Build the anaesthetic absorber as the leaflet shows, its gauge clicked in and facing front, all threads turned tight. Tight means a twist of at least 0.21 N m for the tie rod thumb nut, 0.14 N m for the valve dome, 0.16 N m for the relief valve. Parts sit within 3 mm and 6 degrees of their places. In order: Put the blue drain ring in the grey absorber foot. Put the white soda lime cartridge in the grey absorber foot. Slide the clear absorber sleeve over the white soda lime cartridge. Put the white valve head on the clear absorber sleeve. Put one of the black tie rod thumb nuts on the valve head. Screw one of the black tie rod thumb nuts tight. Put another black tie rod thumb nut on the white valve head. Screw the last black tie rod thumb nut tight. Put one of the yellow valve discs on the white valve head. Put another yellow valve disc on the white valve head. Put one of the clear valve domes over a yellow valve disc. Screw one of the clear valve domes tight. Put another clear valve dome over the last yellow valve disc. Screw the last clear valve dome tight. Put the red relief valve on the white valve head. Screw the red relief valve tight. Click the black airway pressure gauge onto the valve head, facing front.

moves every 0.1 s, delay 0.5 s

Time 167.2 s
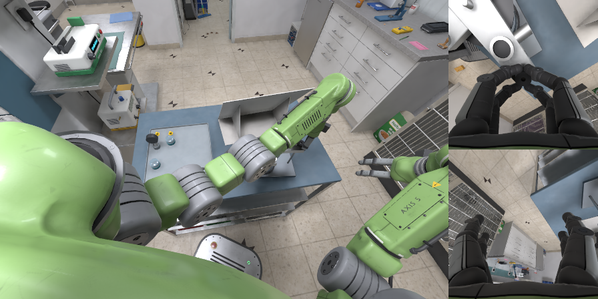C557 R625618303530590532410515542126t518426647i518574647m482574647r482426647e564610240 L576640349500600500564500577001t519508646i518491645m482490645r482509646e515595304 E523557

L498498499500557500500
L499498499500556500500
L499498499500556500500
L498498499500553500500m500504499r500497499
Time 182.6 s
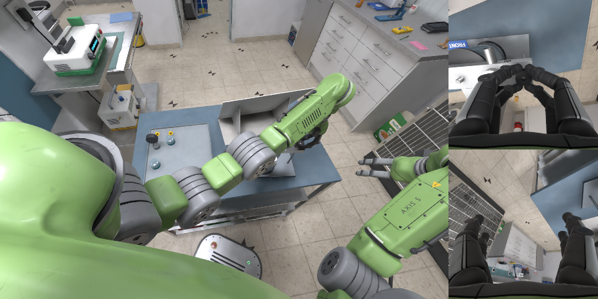C557 R625618303530590532410515542126t518426647i518574647m482574647r482426647e564610239 L576640349500600500598500482003t519510646i518491646m482492645r482510646e515591304 E523557

L498499499500514499500t499506501i500495500m500494501r500505501
Lt499509501i500492500m500490501r500509501
L498500499500497500500t500508501i500492501m500490501r500509501
L499500499500479500500t500506501i500494501m500493501
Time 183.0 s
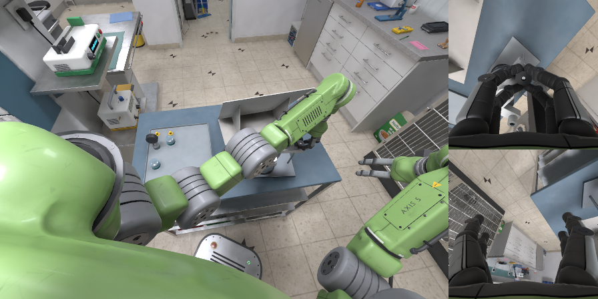C557 R625618303530590532410515542126t518426647i518574647m482574647r482426647e564610239 L576640349500600500558500419001t519508645i518491646m482493645r482508645e514587303 E523557

L499500499500459500500t500502500m500497500
L499499499500449500500i500499500
L498499500500447500500t500499500
L498499500500447500500
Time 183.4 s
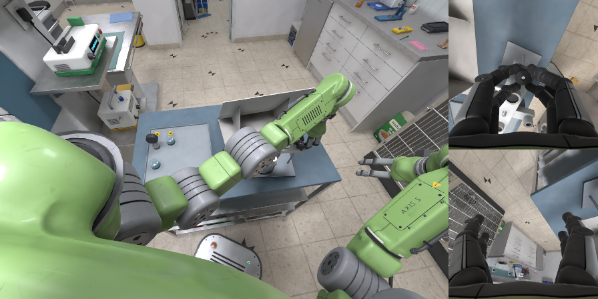C557 R625618303530590532410515542126t518426647i518574647m482574647r482426647e564610240 L576640349500600500540500409013t518515646i518486646m482487646r482514646e514586303 E523557

L498499499501446500500
L499499499501446500500
L498499499500447500500
L498499499500447499500
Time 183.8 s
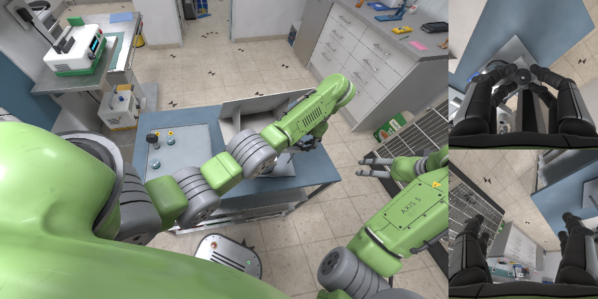C557 R625618303530590532410515542126t518426647i518574647m482574647r482426647e564610240 L576640349500600500584500445020t518518646i518482647m482482646r482518647e514588303 E523557

L498500499500447500500
L498500499500446500500
L499499500500446500500
L499499499500447500500
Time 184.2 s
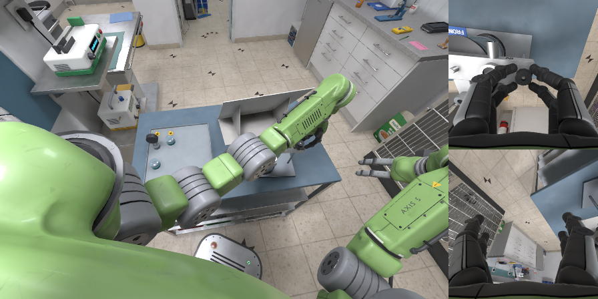C557 R625618303530590532410515542126t518426647i518574647m482574647r482426647e564610240 L577640349500600500598500520019t518518647i518482647m482482646r482518647e515592304 E523557

L498499500500447500500
L498499499500447500500
L498499499500446500500
L499499499500446500500
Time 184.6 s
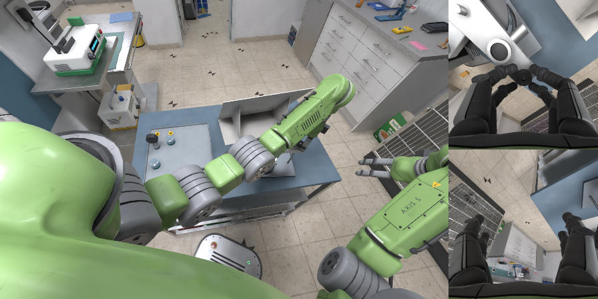C557 R625618303530590532410515542126t518426647i518574647m482574647r482426647e564610240 L576640349500600500556500583019t518518647i518482647m482482646r482518647e515595304 E523557

L498499499500447500500
L498498500501447500500
L498500499500446500500
L498499499500447499500
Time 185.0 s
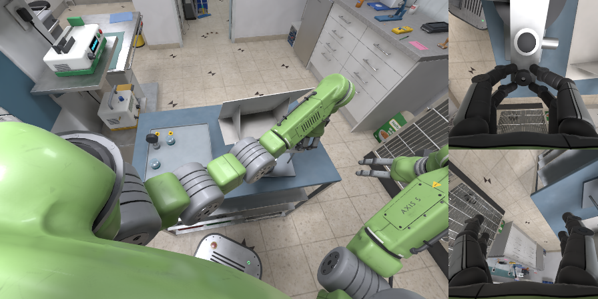C557 R625618303530590532410515542126t518426647i518574647m482574647r482426647e564610240 L576640349500600500482500598019t518518647i518482647m482482646r482518647e516598305 E523557

L498499499500447499500
L498499499500446500500
L498499499500446500500
L499499499500447500500
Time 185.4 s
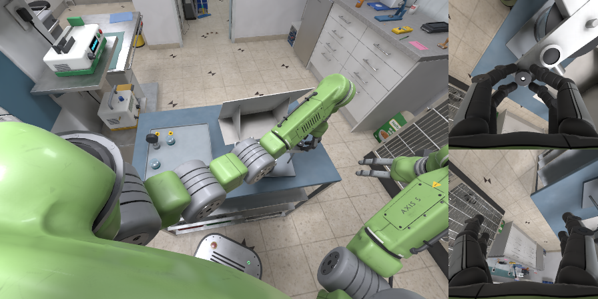C557 R625618303530590532410515542126t518426647i518574647m482574647r482426647e564610240 L576640349500600500418499558019t518518647i518482647m482482646r482518647e516600305 E523557

L498500499500447500500
L498498500500446500500
L498499499500446500500
L498498499501446499500
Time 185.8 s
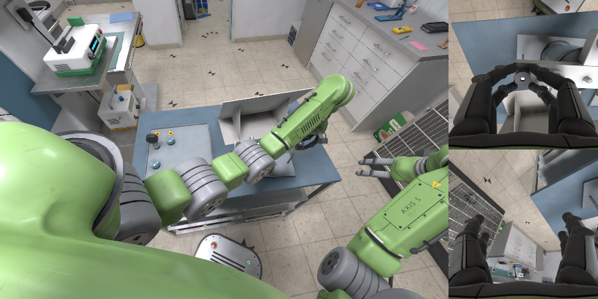C557 R625618303530590532410515542126t518426647i518574647m482574647r482426647e564610240 L576640349500600500401500484019t518518647i518482647m482482646r482518647e517601305 E523557

L498499499501450500500t500497500i500503500m500502500r500497500
L498500499500466500500t500495500i500505500m500504500r500495500
L498499499500483500500t500495500i500505500m500504500r500495500
L498499499500494499500t500496500i500505500m500504500r500495500
